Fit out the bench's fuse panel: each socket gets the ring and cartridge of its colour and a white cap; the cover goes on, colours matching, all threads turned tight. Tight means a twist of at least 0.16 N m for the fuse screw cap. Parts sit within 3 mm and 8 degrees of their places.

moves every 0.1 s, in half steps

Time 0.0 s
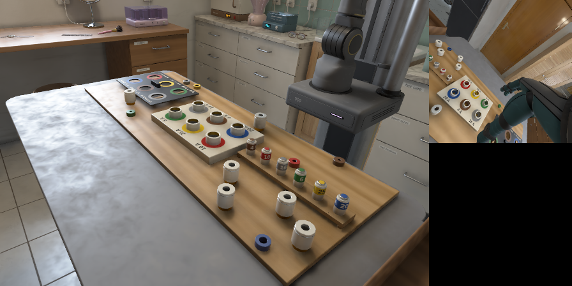C531 R522518454500600500422500438080t513490603i518589604m503590605e608488508

R498500500
B505499500
B518497500
B535495500
B546493500
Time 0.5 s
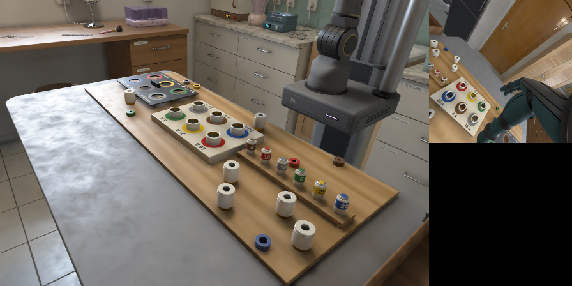C531 R517518451499600500421500438080t513490603i518589604m503590605e602488504

B548493500
B540494500
B525496500
hold
hold
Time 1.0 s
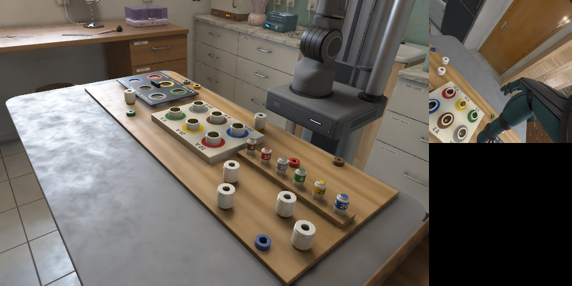C531 R501518442500600500422500438080t513490603i518589604m503590605e588488496

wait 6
Ri501500500
Rm501500500
Ri502500500m502500500
hold
hold
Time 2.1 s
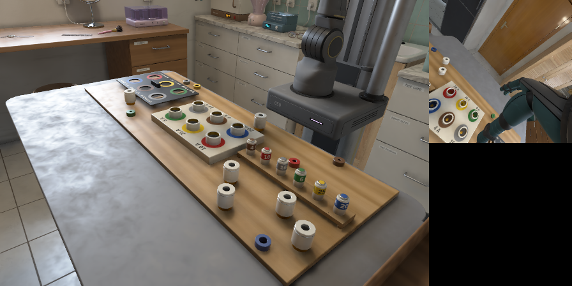C531 R502518443500600500422500438080t513490603i520589604m505590605e588488496

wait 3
R496512514t500505501i500492501m500494500
R492526531t500511501i500486501m500489500
R486552563t500512501i500486501m500488500
R481572588t500513500i500489500m500488500
R476588608t500511500i500489500m500488500
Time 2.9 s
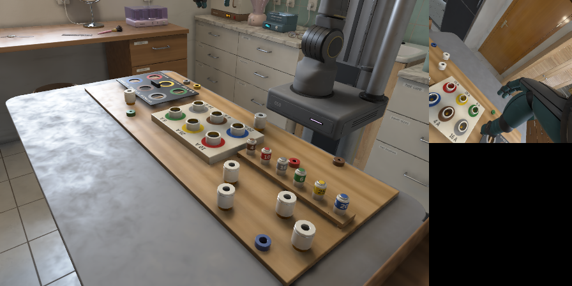C531 R500524450500600500422500438060t513502605i520574606m505577605e590488498

R475598620t500512500i500490500m500488500
R474604624t500505500i500499500m500498500
R474606626t501519497i499492499m500492498
R474608626t500502500i500498500m500496500
R474608626t500504500i500496500m500496500
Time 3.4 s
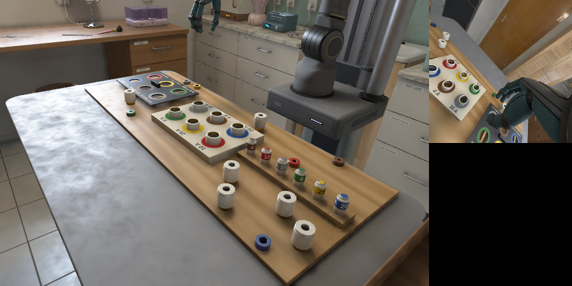C531 R496543473500600500422500438031t513520604i519563605m505564604e591488501

R474610624t499495501i501501500
R474612622
R475616618t500498500
R476620612
R477624602
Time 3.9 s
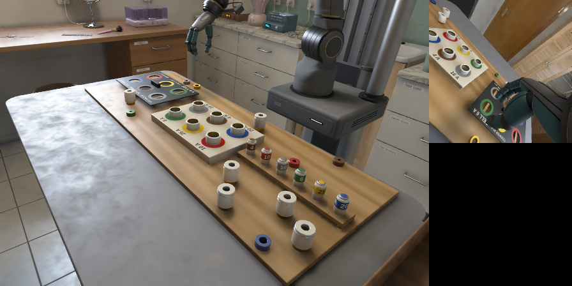C531 R491565496500600499422500438036t513515604i520563605m505564605e580488498

R481624586
R486610563
R493588537
R496556518
R499530506500502500500
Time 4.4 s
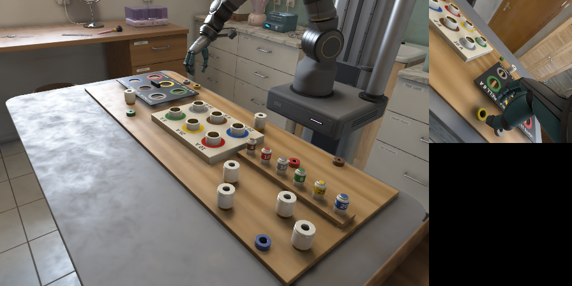C531 R489585508500600500422500438036t513515604i520564605m505564605e563493495

hold
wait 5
R498498498
hold
hold
hold
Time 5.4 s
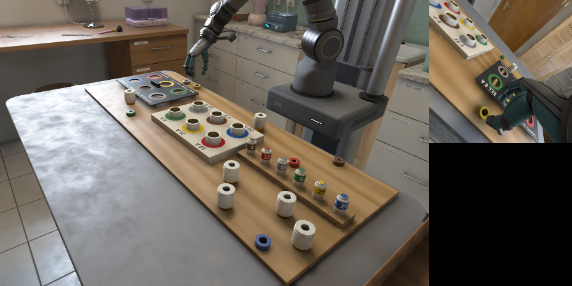C531 R489586508500600500421500439036t513515604i520564605m505564605e562493495

R498510500t500502500i500499500m500498500
R498520500t500504500i500498500
R498534500t500501500i500499500
R498544500
R498546500t500499500
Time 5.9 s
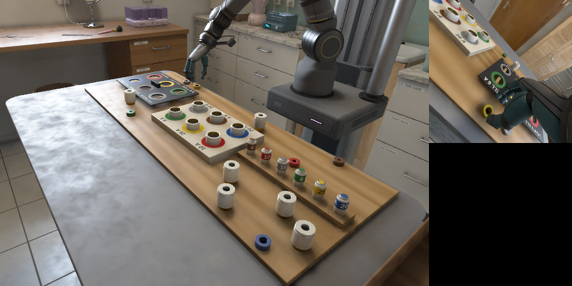C531 R489591508500600500421500439033t513517604i520562605m505562605e559494495

R498544500t500503500i500497500m500498500
R498534500t500505500i500495500m500495500
R498524500
Rt500504500i500495500m500495500
R500506500t500504500i500495500m500495500
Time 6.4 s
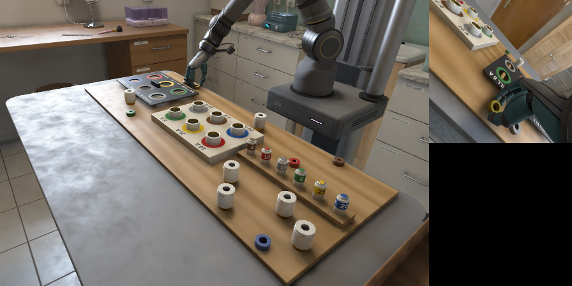C531 R488597508500600500421500439022t513521605i520557605m505557605e555497495

Rt500504500i500495500
Rt500500499i500499500m501500500
Rt500505498i499498499m500499499
Rt501510497i499496498m500496498
Rt501513497i499495498m499495498
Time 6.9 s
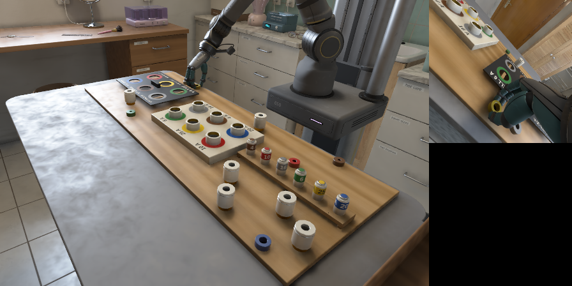C531 R489597508500600500421500439019t513523604i520555605m505555605e555497495

hold
R498496498t501511498i499495499m500495498
R499480490
R499462476
R500448436
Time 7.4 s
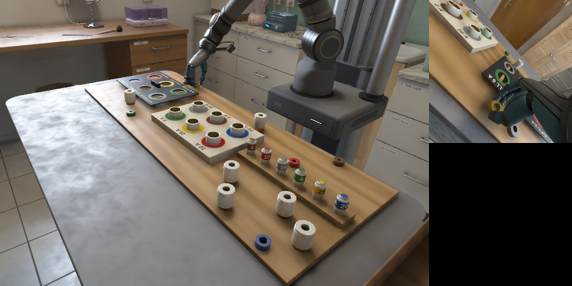C531 R488594506500600500421500439019t513523604i520555605m505555605e556496494

R502444393
R502452355
R503462333
R504470323
R503472319500502500500
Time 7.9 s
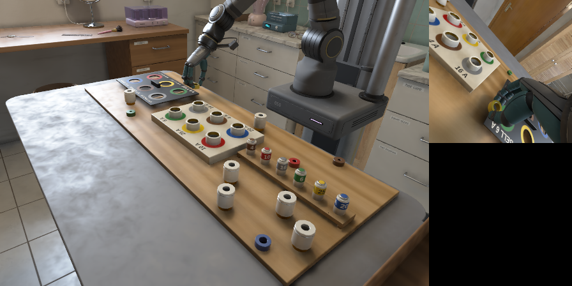C531 R489586478501600500421501439019t513523604i520555605m505555605e568491491

R503474319
R503474319
R503474317
R503476317498502502500
R503482321
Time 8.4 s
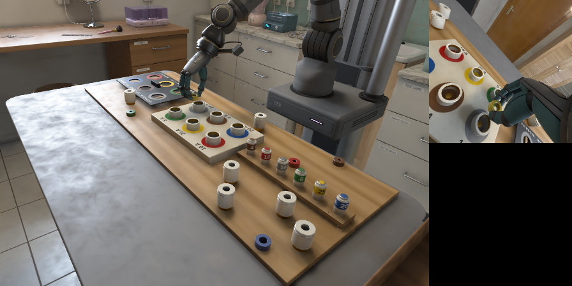C531 R489582447501600501421501439019t513523604i520555605m505555605e570491483

R503494331
R505516366498502500500
R503532410
R502532452
hold
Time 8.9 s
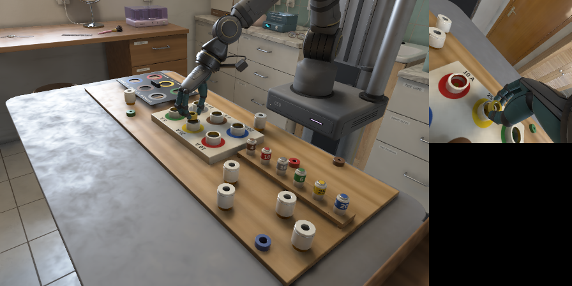C531 R490585422500600500420500440019t513523604i520555605m505555605e568496471

hold
hold
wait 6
R499500504
R501502506
R503506506
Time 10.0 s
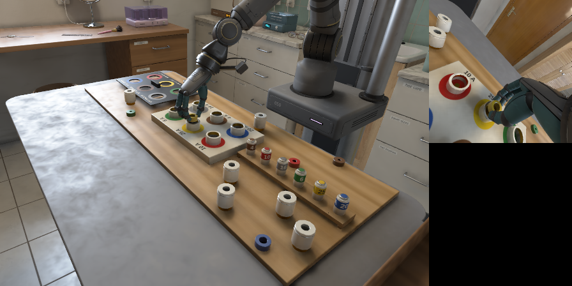C531 R490585422500600500420500440019t513523604i520555605m505555605e568496471

R501508504
R500508502
R500508502
R500506502
hold
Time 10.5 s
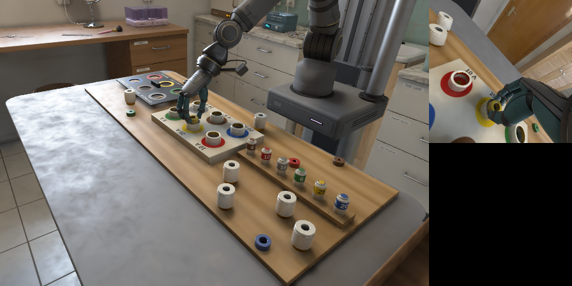C531 R490587423500600500420500440019t513523604i520555605m505555605e567496471

hold
hold
Rt500508498i500496499m500496499
Rt500503500i500499500m500499500
Rt500499500i500501500m500501500
Rt500499500i500502500m500501500
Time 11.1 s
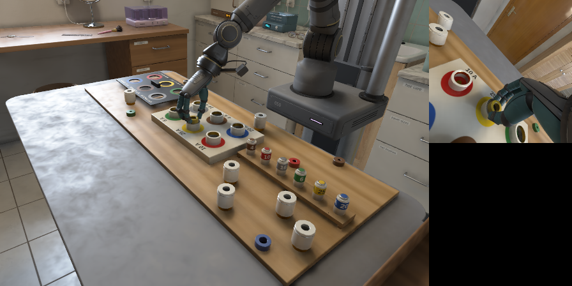C531 R490587423500600500420500440021t513522605i520555605m506556605e567496471

Rt500498500i500502500m500502500
Rt500498500i500503500m500503500
Rt500495500i500505500m500506500
Ri500505500
Rm500503500
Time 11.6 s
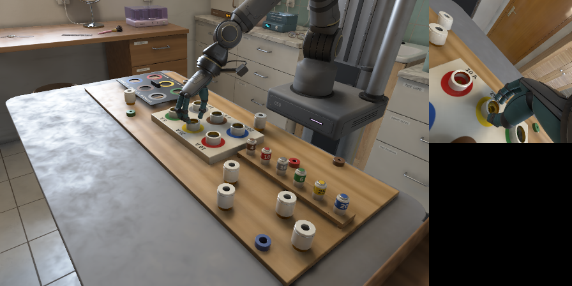C531 R490587423500600500420500440030t513518605i520561605m506562605e567496471

hold
hold
hold
R498498500
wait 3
R489488507500504500500t500498500i500502500m500501500
R472478515500506500500
R439474533500512500500
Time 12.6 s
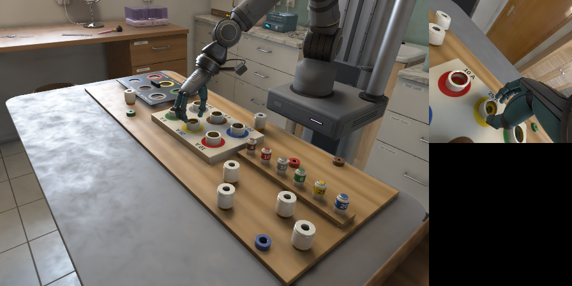C531 R489586423500600500419500441035t512515605i520563605m506563605e567496471

R407478551500518500500e470520484
R380486567500524500500
R365490576500526500500
R359494579500528500500
R357494580500528500500
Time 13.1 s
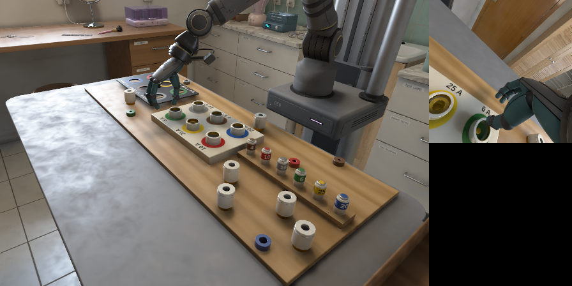C531 R468583435501600500412500453036t512515605i520564605m506563605e558502468

R359498579500528502500
R370504574500526502500
R398516558500520502500
R430526540500514502500
R463524521
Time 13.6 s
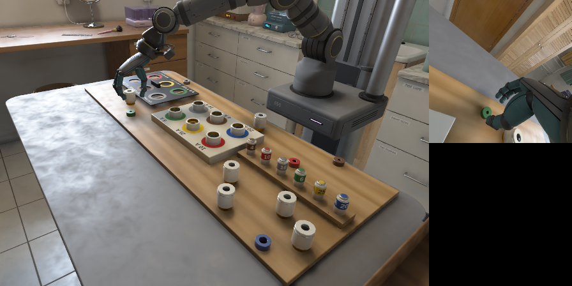C531 R445584448501600500405501468036t512515605i520564605m506563605e543515467

R483516510
hold
hold
hold
hold
R500510500t500503500i500499500m500499500
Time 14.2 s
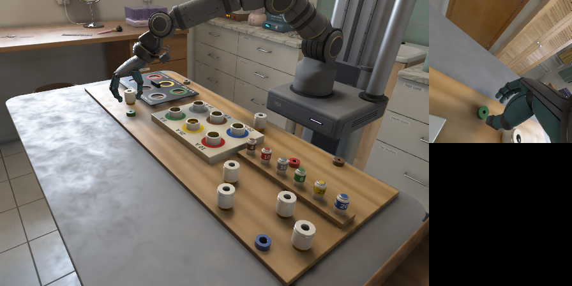C531 R443586449500600500405500469036t512515605i520564605m506563605e542517468

R500520500t501507499i499497500m500497500
R500534500t500503500i500499500m500499500
R500544500t500499500i500499500
R500546500
R500544500t500502500i500497500m500497500
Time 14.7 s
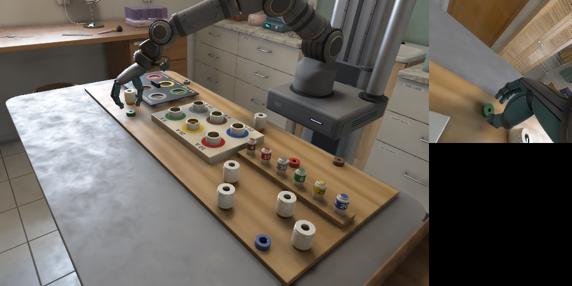C531 R443592449500600500405500469032t513517604i520562605m506562605e540519468

R500534500t500505500i500495500m500495500
R500524500i500495500
Rt500504500i500495500m500495500
Rt500504500i500495500m500495500
Rt500502500i500495500m500495500
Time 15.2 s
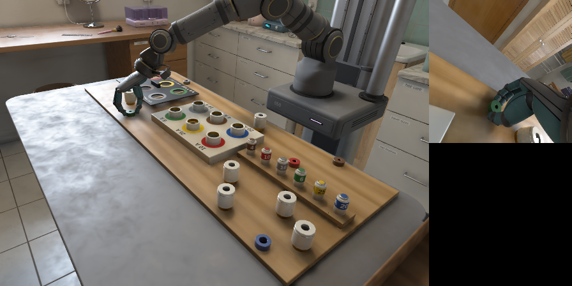C531 R443597449500600500405500469021t513522605i520556605m506556605e539520468

Rt500501500i500499500m500499500
Rt500506498i499498499m500498498
Rt501511497i499497499m499496498
Rt501513496i499495498m499495498
hold
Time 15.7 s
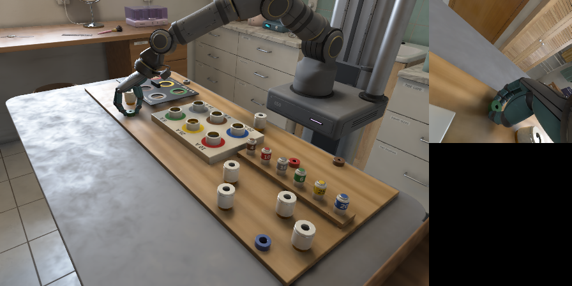C531 R443597449500600500405500469019t513524604i520555605m505555605e539520468

R500498500i499494498m500494498
R506486499
R517472494500498500500
R546456486500494500500
R580448476500488500500
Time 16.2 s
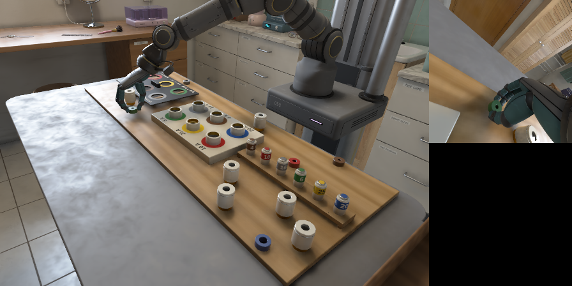C531 R446593448500600500405499468018t513524604i520555605m505555605e541517468

R609446468500486500500
R628448464500482498500
R634454461500482498500
R630462464500484498500e594432518
R603484471500486498500
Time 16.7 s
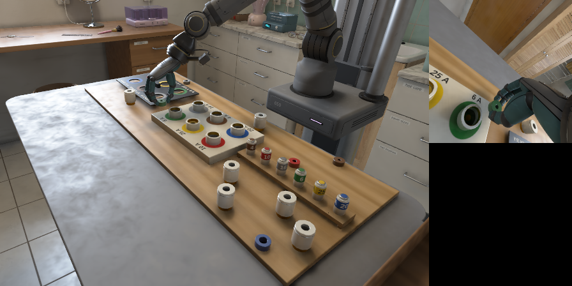C531 R470584441499600500409499458018t513524604i520555605m505555605e558501470

R571504481
R537512491
R517510496
hold
hold
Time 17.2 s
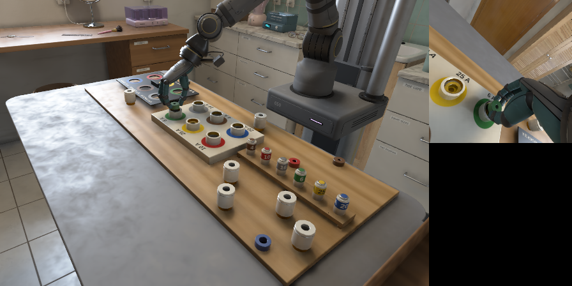C531 R477585439500600500411500455018t513524604i520555605m505555605e563498472

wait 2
R500500500t500511497
R502502502
R502506502
R502508502
R500508502
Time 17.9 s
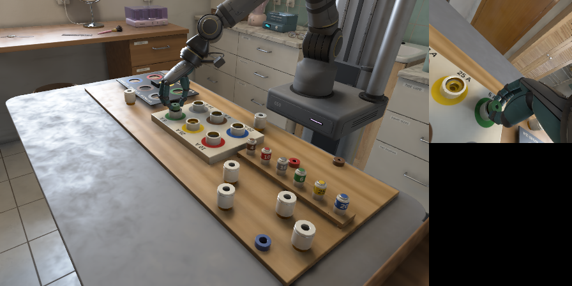C531 R477586439500600500411500455018t513524604i520555605m505555605e563498472

R500508500
R500506502
hold
hold
hold
R498500500t500508498i500496499m500495498
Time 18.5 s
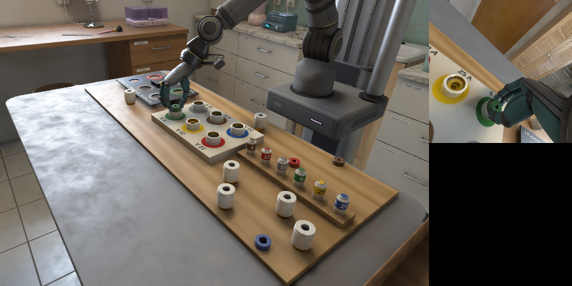C531 R477587439500600500411500455018t513524604i520555605m505555605e562498472

Rt500503500i500499500m500498500
Rt500499500i500501500m500501500
Rt500499500i500502500m500502500
R500500500t500499500i500502500m500503500
Rt500498500i500503500m500503500
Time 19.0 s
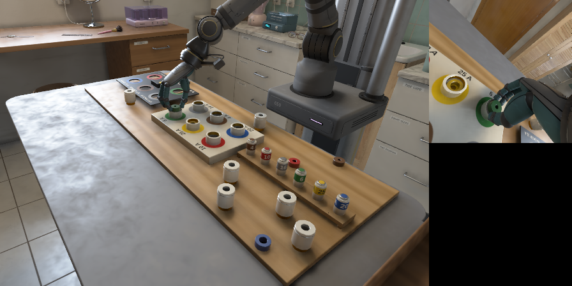C531 R477587439500600500411500455023t512521604i520557605m505557605e562498472

Rt500495500i500505500m500506500
Ri500505500
hold
hold
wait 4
R511484495500498500500t500498500i500501500m500501500
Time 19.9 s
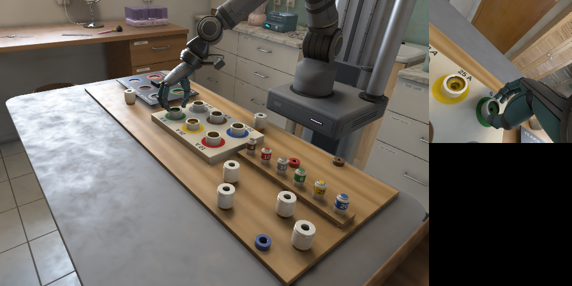C531 R477587439500600500411500455033t512517604i520562605m505563605e562498472

R526470489
R564462472500496500500i500501500
R600464456500494500500
R630474444500492500500
R643484438500490500500
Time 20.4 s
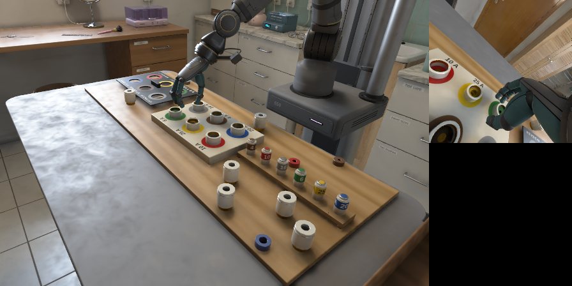C531 R489581434500600500412500453036t512515604i520563605m505564605e573493474

R647490436
R647494436500492498500e574480536
R648494434500492498500e561484542
R645494436500490498500e545486546
R641494437500490500500e539490541
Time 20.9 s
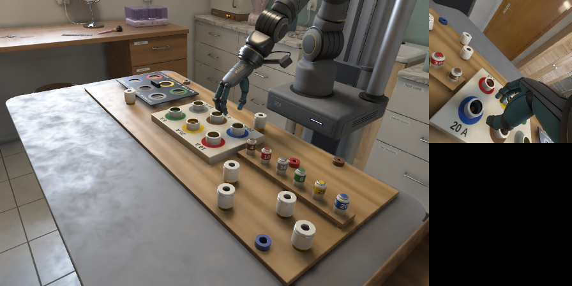C531 R517580422500600500415500448036t512515604i520563605m505564605e587489481

R639496439500492500500
R639494439500492500500
R643494438500492500500
R652492433500490500500
R658494431500490498500
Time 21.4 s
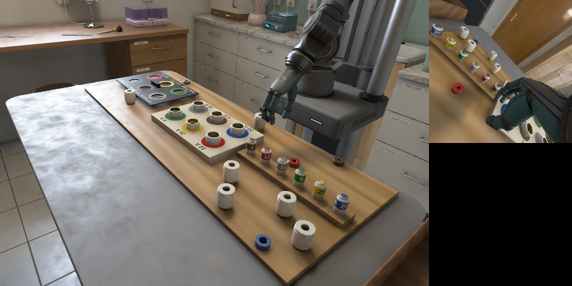C531 R544579410499600500418500443036t512515604i520563605m505564605e599490483

R660496430498490498500
R656508433498490498500
R643522438
R609540453500494498500
R570550471500496498500e535524466
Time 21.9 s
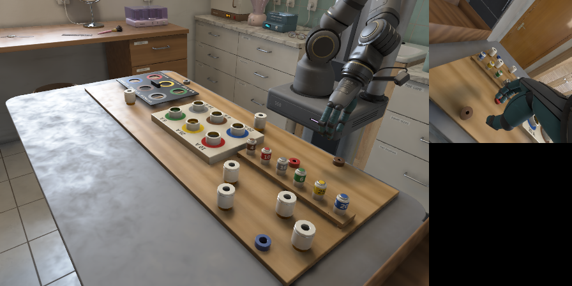C531 R573581397499600500421499439036t512515604i520563605m505564605e612494480

R534542486500496498500e513514475
hold
hold
hold
hold
hold
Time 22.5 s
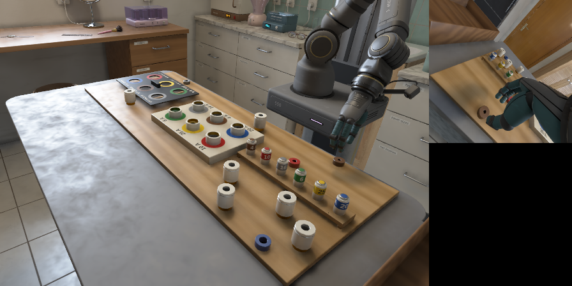C531 R577586395500600500422500438036t512515604i520563605m505564605e614496477

R498510500t501502500i500499500m500499500
R498520500t501507500i499497500m500497500
R498534500t501502500i500499500m500499500e505510478
R498544500t500506499i500497500m500497500e508512473
R498546500t500497500i500501500m500500501
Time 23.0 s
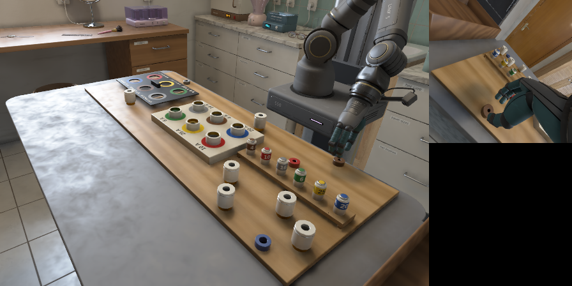C531 R577591395500600500422500437028t513520604i520561605m505561605e615497474

R498544500t500501500i500498500m500498500
R498534502t500503500i500496500m500495500
R498524502t500504500
Ri500496500m500495500
Rt500503500i500496500m500495500
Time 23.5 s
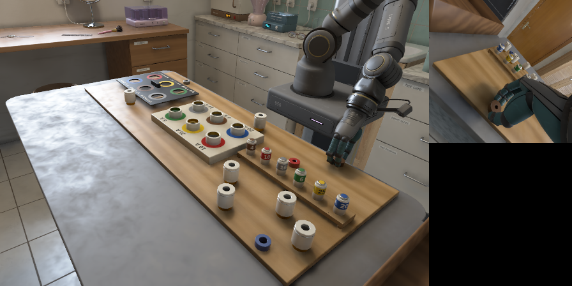C531 R577597395500600500422500437022t513522604i520557605m505556605e617500470

Rt500498500i500496500m500499500
Rt500501500i499500500m500499500
Rt500506499i499499500m500498499
Rt501512497i499497499m500495498
Rt501512497i500496499
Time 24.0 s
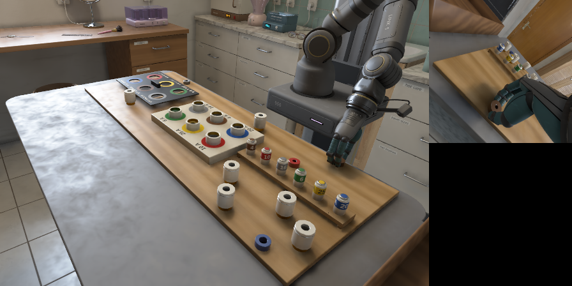C531 R577597395500600500422500437020t513523604i519556605m505555605e617500470

R498500500t501512497i500494498m500493498
R496498499
R490482501
R473464505
R434452512500502500500
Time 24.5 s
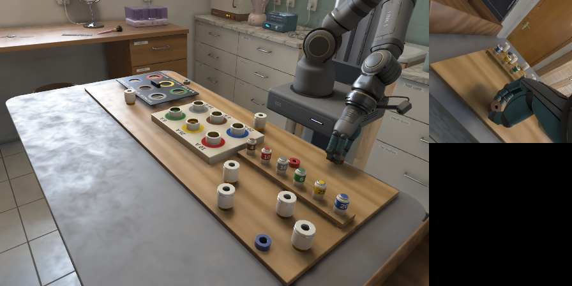C531 R576594395500600500422500437019t513523604i520555605m505554605e616499471

R393450521
R355458528
R338466538500502500500
R330472549
R331474563500504500500
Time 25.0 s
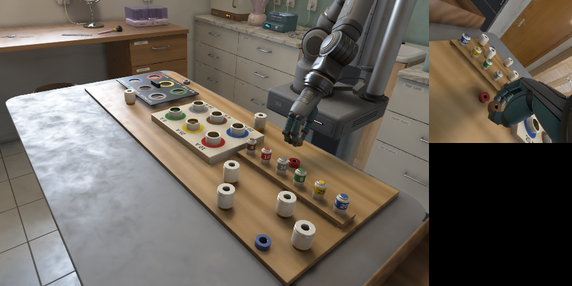C531 R549587401500600500421500438019t513523604i520555605m505554605e601493473

R337474576
R343474589
R354476604500504502500
R361476613
R369482622
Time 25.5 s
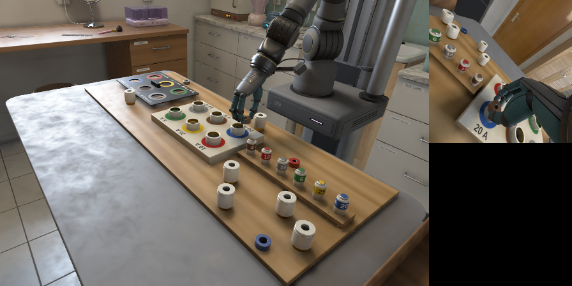C531 R520583419500600500420500440019t513523604i520555605m505554605e585489481

R382490622
R406508601500502502500
R434522572
R462526542
hold
